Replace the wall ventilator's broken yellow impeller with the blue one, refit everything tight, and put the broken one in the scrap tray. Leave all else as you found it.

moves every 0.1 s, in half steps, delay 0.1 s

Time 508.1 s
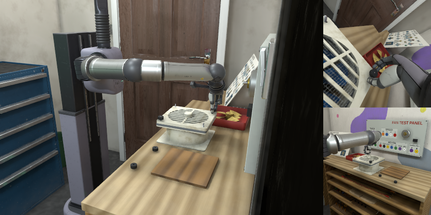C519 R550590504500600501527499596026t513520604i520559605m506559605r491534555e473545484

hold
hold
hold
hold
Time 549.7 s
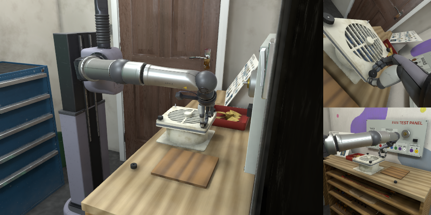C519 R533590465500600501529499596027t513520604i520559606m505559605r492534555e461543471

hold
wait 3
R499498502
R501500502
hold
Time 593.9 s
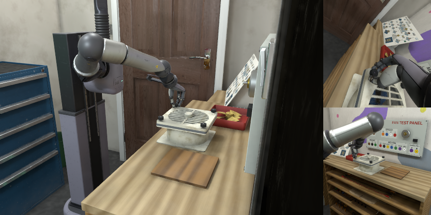C519 R511590520500600500582500558015t512525604i520552605m505552605r492534549e438514467

R499498504502572501500
R499498504500572500500
R499498502500586500500
R501496502500606500500t504512497m500493498r500501499
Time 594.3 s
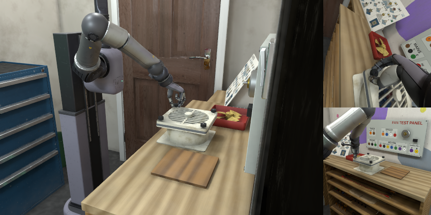C519 R511590520500600500599500517015t511525603i520553605m505553605r492535548e440505475

R501496502500622500500
R503496503498630499500
R503498505498630499500
R501498504498630499500
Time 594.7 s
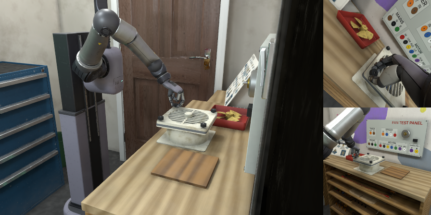C519 R511590520500600501584501446015t513524604i520552605m505552605r492536547e452501488

R501498504500630500500t503514496m500495498e565508578
R501498504500630500500
R501498502500630500500e556530553
R499498504499626502500
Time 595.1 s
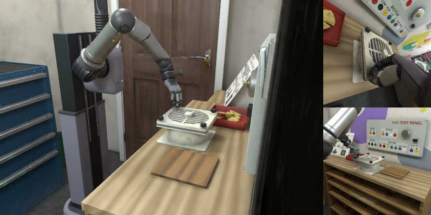C519 R511590520501600500520500402015t513524604i520552605m505551605r492536547e463503501

R499498504501594502500
R499498504501550502500
hold
R499498502500504500500
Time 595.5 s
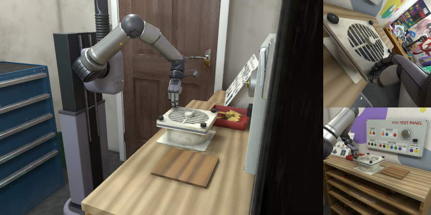C519 R511590520500600500470500405015t513525604i520552605m505552605r492536547e467507505

hold
hold
R499498502500490500500t503512497i499494499e498500493
R499498502500476500500t501505499i500498499m500498499e493496490
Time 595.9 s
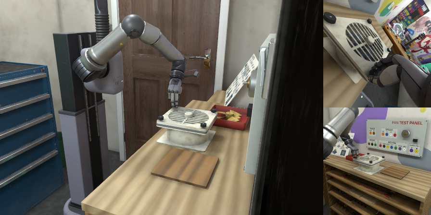C519 R511590520500600500469500405015t513525604i520552605m505552605r492536547e467507505

R499498502500440500500t500499500i500501500m500501500
R499498502500406500500t499498500i500502500m500502500e465476469
R499498502500382500500t499497500i500503500m500503500
R499498502500376500500t500496500i500504500m500504500e446478439
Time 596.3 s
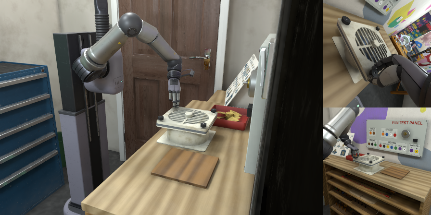C519 R511590520500600500509500400019t513523604i520555605m505554605r492536547e462503500

R499498502500374500500t500497500
R499498502501374498500m500504500r500499502
R499498502501374498500i500501500r500499504e431508412
R498500501500374500500i500501500r500500505
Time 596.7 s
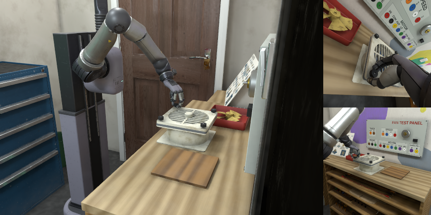C519 R511590520500600501577500436026t513520604i520558605m505558605r492535548e451502487

R498500501498374499500r500499505
R498500501498378499500r500499504
R499498502501396498500r500499504
R501498502501418498500
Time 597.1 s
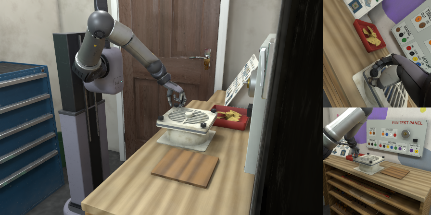C519 R511590520499600500600501508027t513520604i520559605m505559605r492534553e440505475

R501498502501432498500
R503498503499436498500
R503498503499434498500
R502498501501426498500
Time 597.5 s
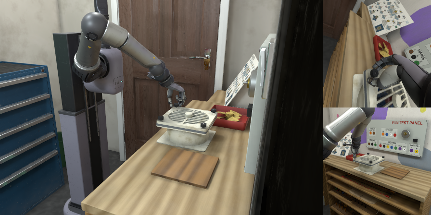C519 R511590520500600500587500549027t513520604i520559605m505559605r492534555e438511470

R500500500500414500500
R498500499500402500500
R498500501500388500500
R499498504501378498500
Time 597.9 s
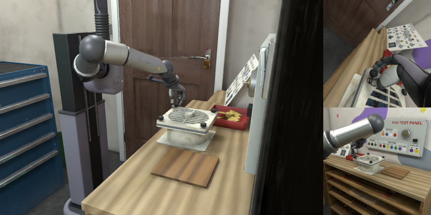C519 R511590520500600500550500587027t513519604i520559605m505559605r492534555e442529462

R501498504501372498500
R501498504501372498500e586536543
R499498504500372500500
R498500501500372500500
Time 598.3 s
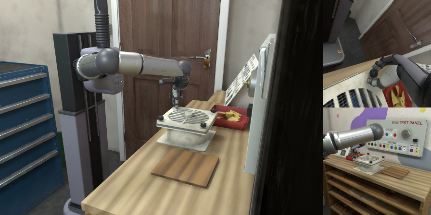C519 R511590520501600500475500597027t513519604i520559605m505559605r492534555e456536468

R498498501500372500500
R499498504500392500500
R499498504498434499500
hold
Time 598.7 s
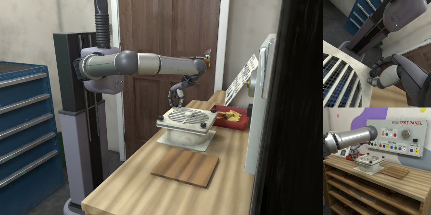C519 R511590520500600501417500556027t513519604i520559605m505559605r492534555e467536478

hold
R498498499
R499498502500500500500
R499498502
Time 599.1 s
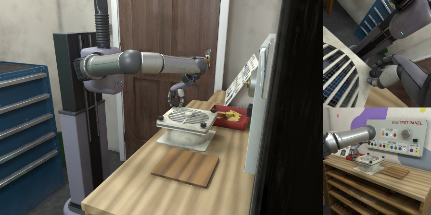C519 R511590520500600501414500550027t513519604i520559605m505559605r492534555e468536479

hold
Re501514496
Re502524494
Re500534492
hold
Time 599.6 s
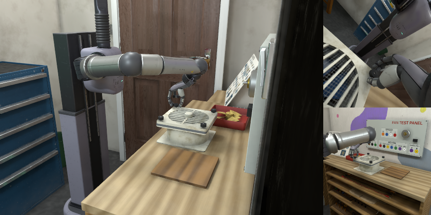C519 R511590520500600501414500550027t513519604i520559605m505559605r492534555e468540478

hold
hold
hold
Rt500505500i500495500m500495500
R499500502500502500500
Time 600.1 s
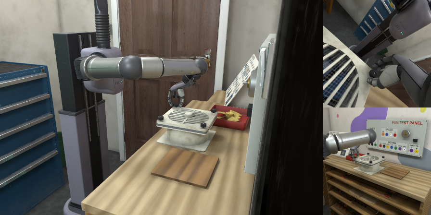C519 R511590520500600501414500550026t513520604i520558605m505558605r492534555e468541478

R499500502500504500500i500495500m500495500
R499500502500512500500t500504500i500495500m500495500
R498498501500548500500t500503499i500498499m500498499
R498498501500588500500t501508498i499496499m500497498r500500498e452504449
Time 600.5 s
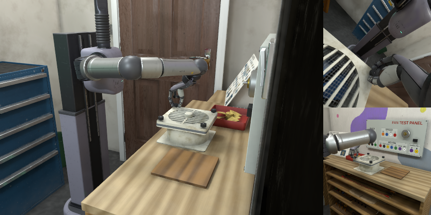C519 R511590520500600500419500559017t513523605i520553606m506553606r492534555e466541476

R498498501500616500500t501514496i499495498m499495497
R498498501502626501500t502513496r500500497
R499498502502630501500t503514496i499493498m500494498e413490439
R499498502502630501500t503513496r500500498
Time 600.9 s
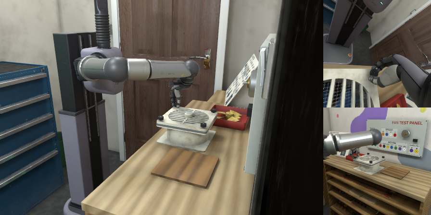C519 R511590520500600500481500598015t512526604i520553605m505553605r492534553e453540465

R499498504502630501500r500500498
R499498504502628501500r500500498e426460473
R499496504502618501500
R499496504502606499500m499493498r500500498e461446499
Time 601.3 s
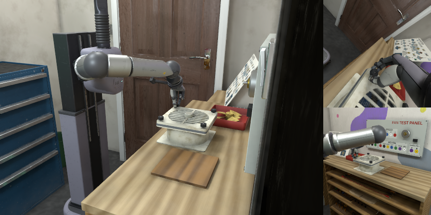C519 R511590520500600499556501583015t512526604i520553605m506553605r492534551e439534459

R499496504502594499500
R499498504502586499500e494452515
R499498504502586501500t504512496m500493497r500501498
R499498502500592500500
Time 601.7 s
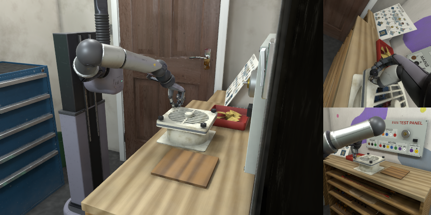C519 R511590520500600501591500540014t512526604i520553605m505553605r492534549e437525461

R501498504499606502500e543472531
R501498504500618500500
R501498502500628500500r500501499
R501496502498630499500
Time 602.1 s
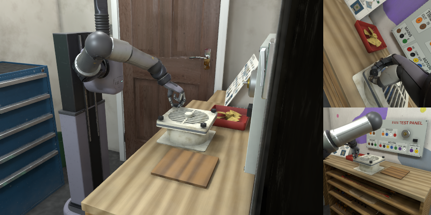C519 R511590520500600501596501473015t513526604i520553605m505553605r492535547e446519468

R501496502498632499500e590480581
R501498502498632499500
R499498502500632500500
R499496502499632502500
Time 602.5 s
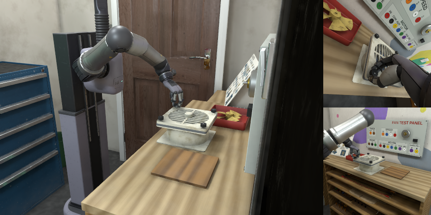C519 R511590520501600501547501412015t513525604i520552605m505552605r492536547e461516482

R499498504499632504500e552492581
R499498504499626504500e539474592
R499496504499590502500t503514496m500495498
R499496504500548500500
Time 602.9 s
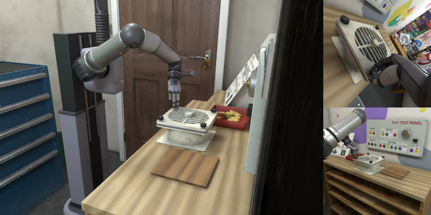C519 R511590520501600500476501403015t513525604i520552605m505552605r492536547e468513496

R499496502500516500500e502494515
hold
hold
hold
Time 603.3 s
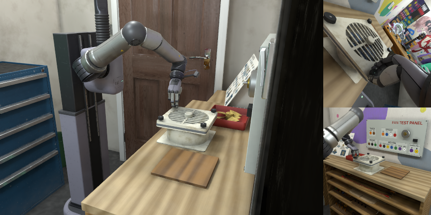C519 R511590520501600500469501405015t513525604i520552605m506552605r492536547e469512498

R499498502
hold
R499498502500496500500t501507498i499496499m500497499
R499498502500486500500t500501500i500499500m500499500
R499498502500462500500t500499500i500501500m500501500
R499498502500426500500t500497500i500503500m500503500e475482477
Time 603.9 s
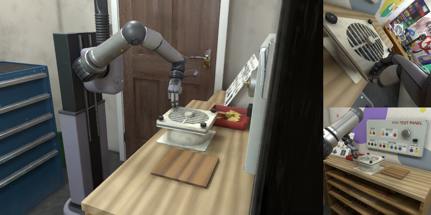C519 R511590520501600500474501403016t513524604i521553606m506553605r492536547e468511498

R499498502500394500500t500496500i500504500m500504500
R499498502500378500500m500504500e451480445
R498498501498374499500t500498500i500504500m500503500r500499501
R498500501498372499500m500502500r500499504e435496422
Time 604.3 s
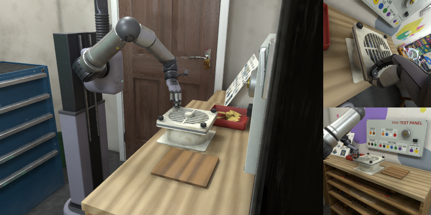C519 R511590520500600501537501407024t513521604i521557606m505557605r492536547e460508489

R499498502500372500500r500498506
R498500501500372500500m500501500r500499506
R498498501500372500500t500499500r500499505
R498500501501374498500i499500500e425534425
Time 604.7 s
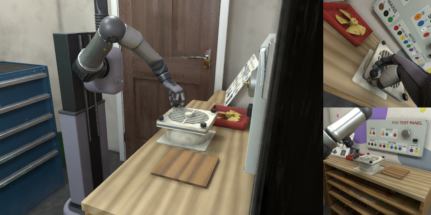C519 R511590520500600501592501461026t513520604i521559606m506559605r492534553e447510475

R499498502501380498500
R499498502501394498500e458524463
R503498503499408498500
R503498503499418498500e488544470
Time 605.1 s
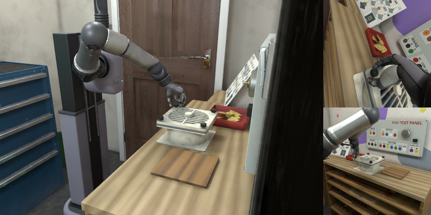C519 R510590520499600501595501531027t513520604i520559606m506559605r492534555e438514467

R503498503499418498500
R502498501501410498500e509592461
R500500500500398500500
R500500500500384500500
